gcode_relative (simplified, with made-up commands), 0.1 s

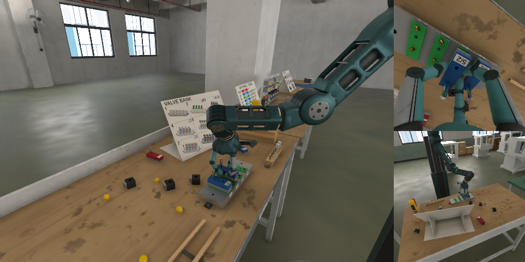R 476 148 77, 0 -3 -100, 6 100 -3, 27, tips 0 -34 153, 13 8 151, -14 8 151. Base. Camera 238 733 493, 49 -79 -38, -85 -53 1

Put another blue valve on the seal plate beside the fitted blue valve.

G91 G1 X-0.1 Y-0.2 Z-2.1 A0.0 B-0.1 C0.0 S11.6
